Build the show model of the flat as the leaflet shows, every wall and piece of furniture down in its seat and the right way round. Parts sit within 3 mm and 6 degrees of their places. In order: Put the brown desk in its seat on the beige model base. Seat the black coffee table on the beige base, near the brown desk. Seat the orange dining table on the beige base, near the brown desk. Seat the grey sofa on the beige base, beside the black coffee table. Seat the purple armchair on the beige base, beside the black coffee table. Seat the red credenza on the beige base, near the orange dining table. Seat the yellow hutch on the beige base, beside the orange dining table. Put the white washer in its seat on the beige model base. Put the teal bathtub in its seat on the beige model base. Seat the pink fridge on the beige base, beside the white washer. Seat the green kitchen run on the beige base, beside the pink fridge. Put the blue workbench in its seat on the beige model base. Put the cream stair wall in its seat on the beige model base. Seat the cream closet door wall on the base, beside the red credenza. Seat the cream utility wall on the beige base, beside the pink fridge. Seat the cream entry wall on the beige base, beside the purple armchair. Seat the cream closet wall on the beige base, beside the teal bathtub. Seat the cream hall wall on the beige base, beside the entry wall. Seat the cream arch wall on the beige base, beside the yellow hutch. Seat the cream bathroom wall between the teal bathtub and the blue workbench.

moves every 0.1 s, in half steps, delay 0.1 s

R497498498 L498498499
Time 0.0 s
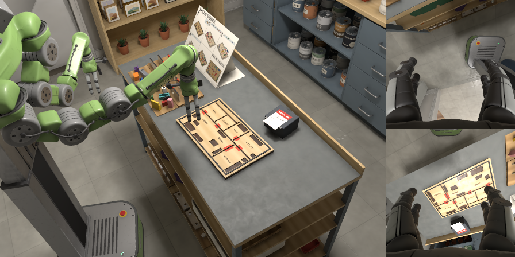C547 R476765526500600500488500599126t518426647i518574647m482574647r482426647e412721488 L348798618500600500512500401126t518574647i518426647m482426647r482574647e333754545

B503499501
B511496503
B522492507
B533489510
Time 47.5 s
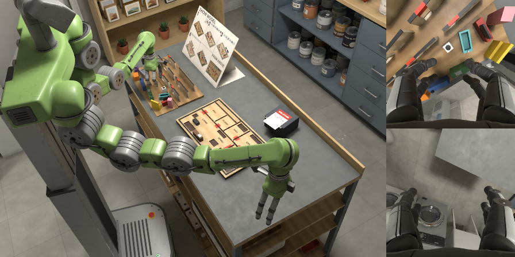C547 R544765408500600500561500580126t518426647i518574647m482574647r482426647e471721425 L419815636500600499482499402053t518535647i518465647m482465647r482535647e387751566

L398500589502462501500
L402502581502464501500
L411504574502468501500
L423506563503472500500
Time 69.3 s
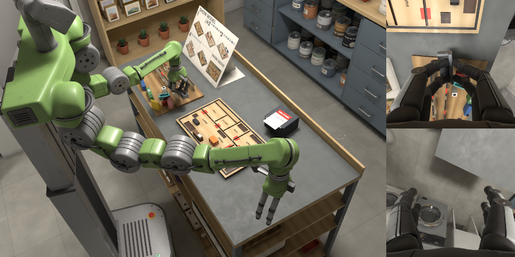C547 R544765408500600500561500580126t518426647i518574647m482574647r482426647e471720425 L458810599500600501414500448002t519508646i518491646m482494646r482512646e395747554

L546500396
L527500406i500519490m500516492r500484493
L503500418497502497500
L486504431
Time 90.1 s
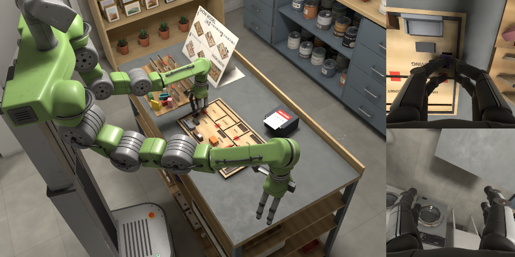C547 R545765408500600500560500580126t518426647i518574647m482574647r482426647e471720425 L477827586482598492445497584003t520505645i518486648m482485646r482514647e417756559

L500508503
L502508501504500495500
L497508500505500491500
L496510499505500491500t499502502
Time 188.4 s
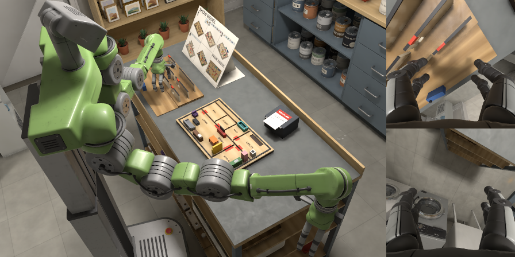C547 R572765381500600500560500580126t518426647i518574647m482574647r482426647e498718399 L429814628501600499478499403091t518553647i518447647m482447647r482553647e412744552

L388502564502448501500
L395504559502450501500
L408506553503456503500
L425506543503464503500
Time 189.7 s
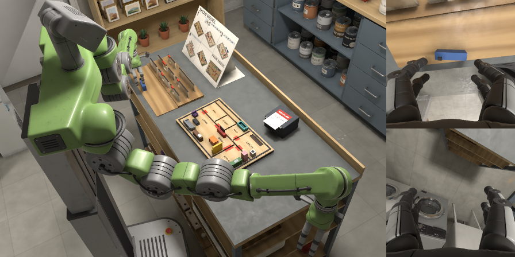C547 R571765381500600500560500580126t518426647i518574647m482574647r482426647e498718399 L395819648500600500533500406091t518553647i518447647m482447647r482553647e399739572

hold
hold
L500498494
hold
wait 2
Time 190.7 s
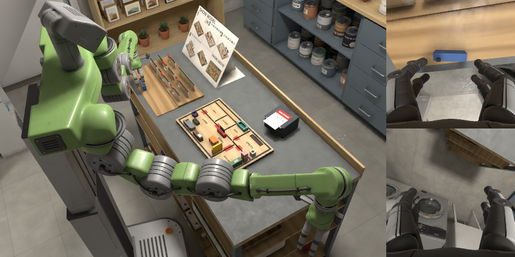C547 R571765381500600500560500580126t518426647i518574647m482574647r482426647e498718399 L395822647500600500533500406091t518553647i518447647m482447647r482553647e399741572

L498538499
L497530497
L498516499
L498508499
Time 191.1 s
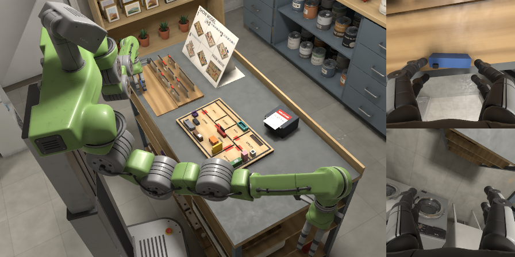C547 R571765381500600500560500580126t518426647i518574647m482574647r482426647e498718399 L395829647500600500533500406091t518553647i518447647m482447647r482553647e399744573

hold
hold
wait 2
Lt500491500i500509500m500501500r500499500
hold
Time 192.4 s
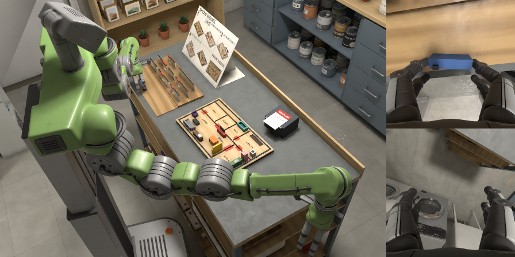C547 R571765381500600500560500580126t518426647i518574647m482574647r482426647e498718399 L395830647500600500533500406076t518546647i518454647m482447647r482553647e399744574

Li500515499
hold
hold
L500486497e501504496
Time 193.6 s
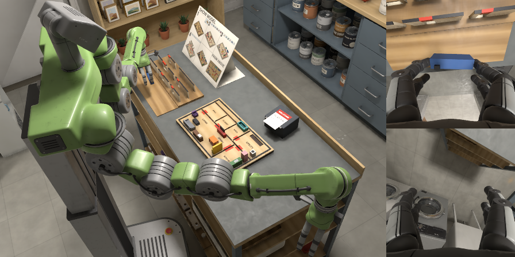C547 R571765381500600500560500580126t518426647i518574647m482574647r482426647e498718399 L413808634500600501535501406076t518548647i518456647m482447647r482553647e405746558

L605496414497494500500
L605500414498494499500e524512439
L605500414498494499500
L606500412
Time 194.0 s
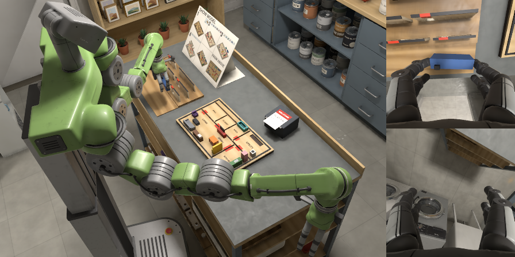C547 R572765381500600500561500580126t518426647i518574647m482574647r482426647e498718399 L435807616499600501539501408076t518548647i518456647m482447647r482553647e411747543

L607500415497496497500
L605502414497494497500
L606500412
L606500412498496499500
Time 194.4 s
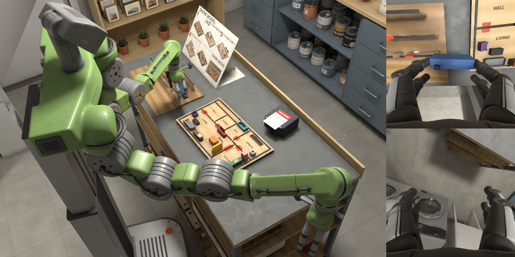C547 R572765381500600500560500580126t518426647i518574647m482574647r482426647e498718399 L457807598500600501542501409076t518548647i518456647m482447647r482553647e415746534

L608500414498494499500
L607502415498494499500
L607500415
L606500412500496497500
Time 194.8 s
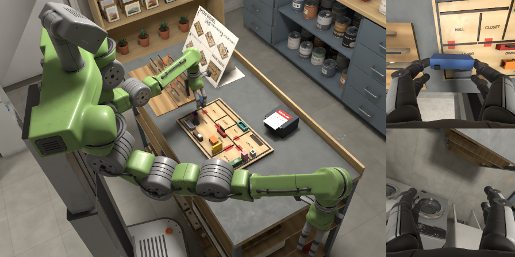C547 R572765381500600500560500580126t518426647i518574647m482574647r482426647e498718399 L480807580499600501545501411076t518548647i518456647m482447647r482553647e421745530

L606500412498494496500
L605500414497494497500
L605500414498496499500
L604500415500496497500
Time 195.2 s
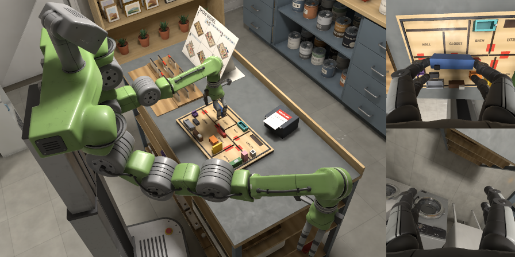C547 R572765381500600500560500580126t518426647i518574647m482574647r482426647e498718399 L503807562500600500548501412076t518548647i518456647m482447647r482553647e431742528

L605500417500496497500
L604504415498494499500
L600512420
L586524429500496497500
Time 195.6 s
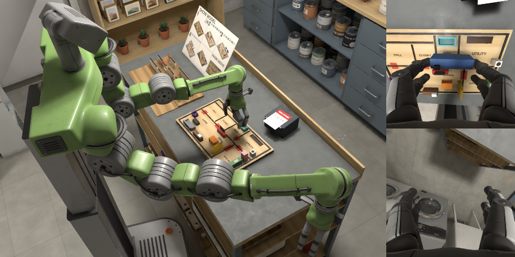C547 R572765381500600500560500580126t518426647i518574647m482574647r482426647e498718399 L525808544499600501551501414076t518548647i518456647m482447647r482553647e448739525

L574536440
L552548456500498497500
L534554471
L516550485
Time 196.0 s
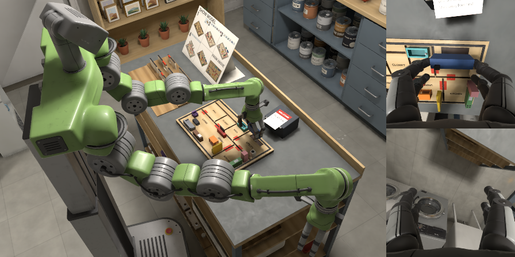C547 R572765381500600500560500580126t518426647i518574647m482574647r482426647e497718399 L540817532499600501553501415076t518548647i518456647m482447647r482553647e464737522

L507540495
L500524500
L497512500
hold
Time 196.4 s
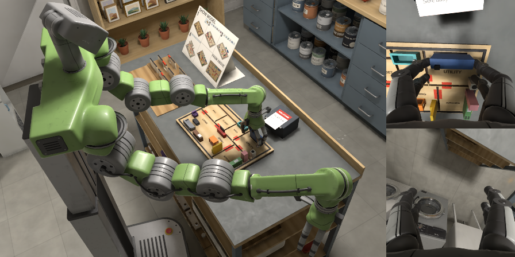C547 R572765381500600500560500580126t518426647i518574647m482574647r482426647e497718399 L542825531500600501553501415076t518548647i518456647m482447647r482553647e468739521

hold
hold
L496498502498498499500
hold
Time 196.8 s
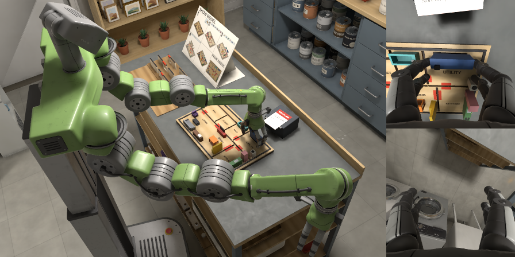C547 R572765381500600500560500580126t518426647i518574647m482574647r482426647e497718399 L542825531500600501553500415076t518548647i518456647m482447647r482553647e468739521

hold
Le498536499
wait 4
L495498503
hold
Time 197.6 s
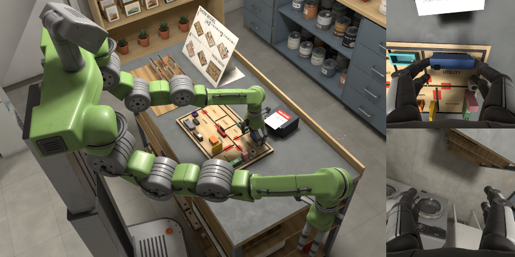C547 R572765381500600500560500580126t518426647i518574647m482574647r482426647e497718399 L542825531501600500554500416076t518548647i518456647m482447647r482553647e467739521

L495498503
L496498502
hold
hold
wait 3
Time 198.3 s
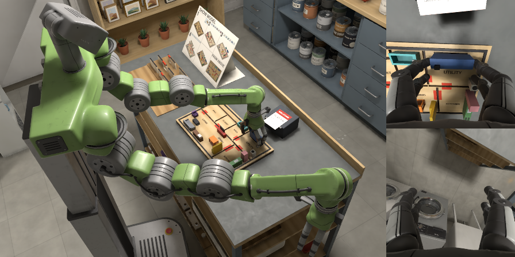C547 R572765381500600500560500580126t518426647i518574647m482574647r482426647e497718399 L541825531501600500554500416076t518548647i518456647m482447647r482553647e467739522

L497502503500502500500
L496506505502502501500e506508500
L496508505
L496506502
L497504500
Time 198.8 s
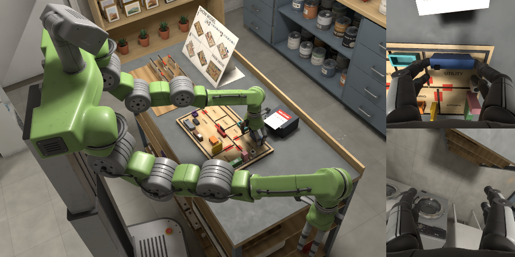C547 R572765381500600500560500580126t518426647i518574647m482574647r482426647e498718399 L541827532500600501553501415076t518548647i518456647m482447647r482553647e468741522

L494506500
L496506502
L496504502
hold
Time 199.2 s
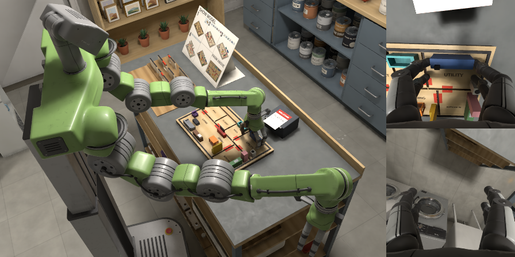C547 R572765381500600500560500580126t518426647i518574647m482574647r482426647e498718399 L541828532500600501553501415076t518548647i518456647m482447647r482553647e468741522

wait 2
Lt500496500i500499500
Lt500501500i500500501
Li500499500m500499500r500501500
L496500502t500502500m500498500r500502500
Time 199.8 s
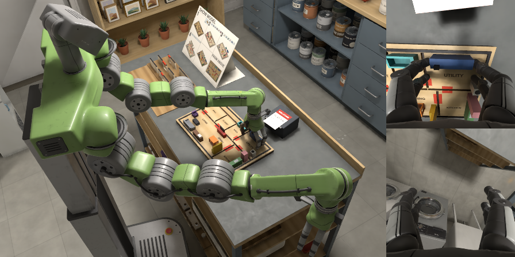C547 R572765381500600500560500580126t518426647i518574647m482574647r482426647e498718399 L541828532500600501553501415078t518548647i518454647m482447647r482553647e468741522

Lt500502500i500499500m500497500r500503500
Lt500503500i500498500m500496500r500504500
Lt500509500i500488500m500492500r500508500
Li500487500m500494500r500506500
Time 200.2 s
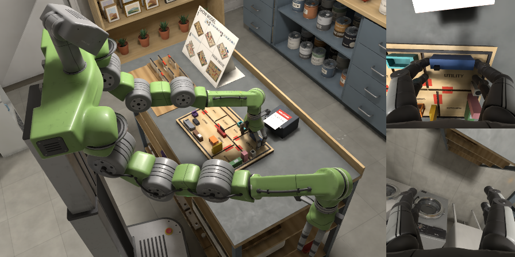C547 R572765381500600500560500580126t518426647i518574647m482574647r482426647e498718399 L541829532500600501553501415083t518552647i518453647m482444647r482556647e468741522

Lm500498500r500502500
Lm500501500r500499500
hold
hold
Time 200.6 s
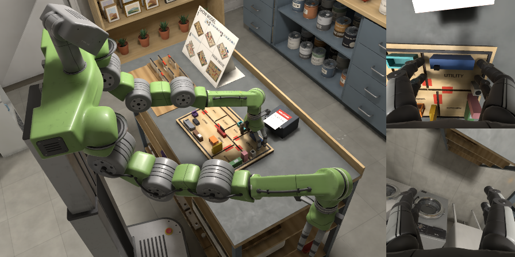C547 R572765381500600500560500580126t518426647i518574647m482574647r482426647e498718399 L541829532500600501553501415102t518559647i518441647m482440647r482560647e468741522

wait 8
Lt500495500i500504500m500504500r500496500
L497494500e500506500
L497484500m500504500r500496500e496508499
L496472502t500498500i500503500m500504500r500496500e493506499
L496456502t500501500i500499500m500500499r500501500e493504499
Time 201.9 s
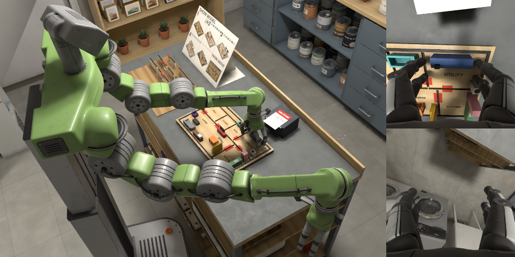C547 R572765381500600500560500580126t518426647i518574647m482574647r482426647e498718399 L541826532500600501553501415094t518554647i518445647m482444647r482555647e467743521

L496448502t500495501i500511501m500511501r500489501e493498499
L497452500500500500500t501500500i500501500m500501500r500498500e497492500
L496464502t500494500i500509500m500510500r500491500
L496480502t500501499i500497499m500497499r500503499
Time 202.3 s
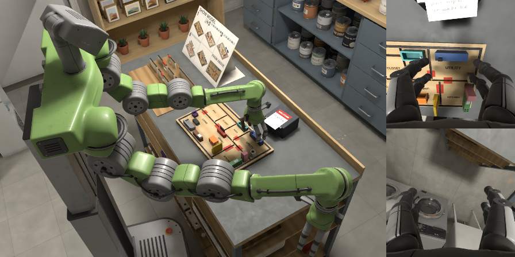C547 R572765381500600500560500580126t518426647i518574647m482574647r482426647e498718399 L541817532501600501553501415087t519552647i518450647m482450647r482550647e465743521

L496490502
L499494502
Lm500497500
hold
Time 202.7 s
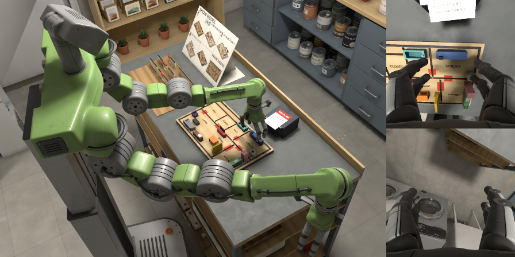C547 R572765381500600500560500580126t518426647i518574647m482574647r482426647e498718399 L541815532500600501553501415089t518553646i518448647m482448646r482552647e465742521

Lr500501500
L496496502t500496500i500503500m500504500r500497500
L492488506500502500500t500490500i500508500m500509500r500491500
L487480515500506500500t500488500i500512500m500513500r500488500
L471476536500516500500i500512500m500513500r500488500
L454478561498528499500t500495500i500512500m500512500r500488500
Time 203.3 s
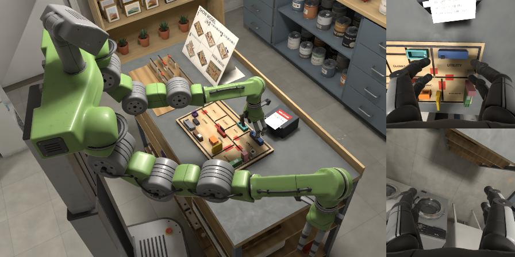C547 R572765381500600500560500580126t518426647i518574647m482574647r482426647e498718399 L540813533500600501551501414073t518543646i518455647m482455646r482545646e464742522

L437484586498538499500t500497500i500512500m500512500r500488500
L427490601500544500500t500493500i500512500m500512500r500488500
L425496607500546503500t500488500i500512500m500512500r500488500
L425500607500546503500t500488500i500512500m500512500r500488500
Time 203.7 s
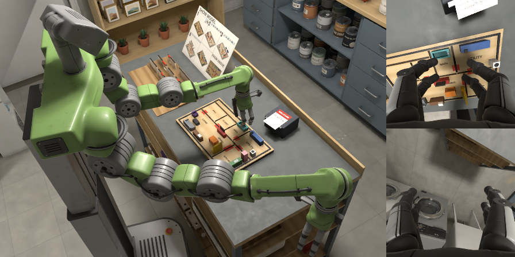C547 R572765381500600501560500580126t518426647i518574647m482574647r482426647e498718399 L529809550501600500527500404052t518537646i518469647m482470647r482530647e453745528

L425502607502546501500t500488500i500511500m500510500r500490500
L425504607502546501500t500488500i500505500m500505500r500495500
L425502607500548500500t500498500i500504499m500504499r500496499
L423502605500548500500t500491497i500517494m500517494r500483494
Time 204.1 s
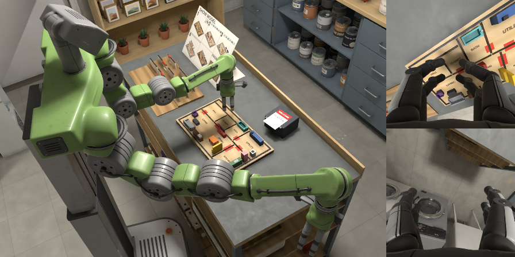C547 R572765381500600501560500580126t518426647i518574647m482574647r482426647e498718399 L513810572501600500494500400023t518521646i518482647m482482647r482518647e444749536

L423502606502548501500t500499500i500501500m500501500r500499500
L423502605502548501500t500491497i500510496m500509496r500490496
L426502605502548501500t500501502i500493503m500493503r500507503
L426502605502546501500i500494502
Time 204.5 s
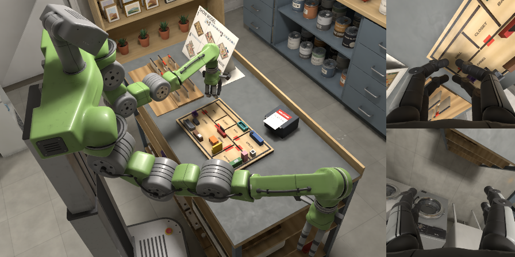C547 R572765381500600500560500580126t518426647i518574647m482574647r482426647e498718399 L497810595501600500459500409010t518515645i518489644m482490644r482511644e438751544

L426502605502548501500t500503502m500493503
L426504602502548501500
L430506598502544501500
L433508591503540500500
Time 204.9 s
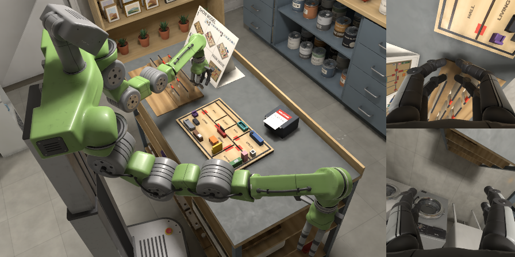C547 R572765381500600500560500580126t518426647i518574647m482574647r482426647e498718399 L482811618500600499430500428017t518516647i518484646m482484647r482516647e435750556

L444512576501534498500
L456518560502528501500
L470520540502520501500
L482522524503512500500
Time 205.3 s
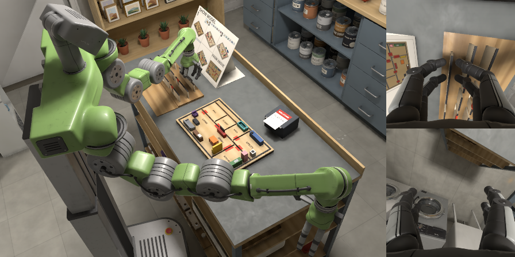C547 R571765381500600500560500580126t518426647i518574647m482574647r482426647e498718399 L470814635500600499415500448017t518516647i518484646m482484647r482516647e432748568

L491516511503506500500
L496508502
hold
hold
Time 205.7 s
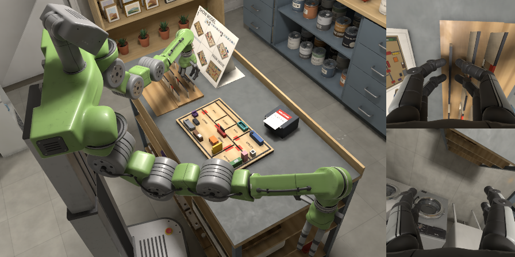C547 R572765381500600500560500580126t518426647i518574647m482574647r482426647e498718399 L467818638500600500412500453017t518516647i518484646m482484647r482516647e432748570

hold
hold
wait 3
L501498496
hold
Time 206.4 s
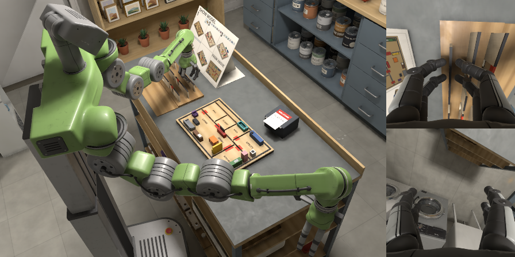C547 R572765381500600500560500580126t518426647i518574647m482574647r482426647e498718399 L467818638500600500412500453017t518516647i518484646m482484647r482516647e432748570

hold
hold
L498506499e503486503
L500516497e505488504
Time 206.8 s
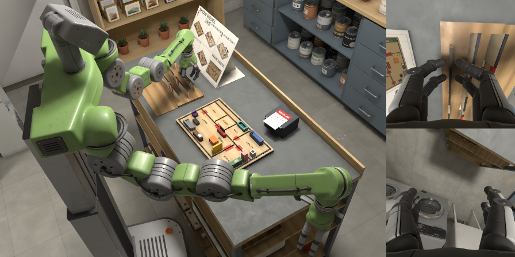C547 R572765381500600500560500580126t518426647i518574647m482574647r482426647e498718399 L468818638500600500412500453017t518516647i518484646m482484647r482516647e432748570

L498522496e505498504
L498524496
L498514499
L498508499
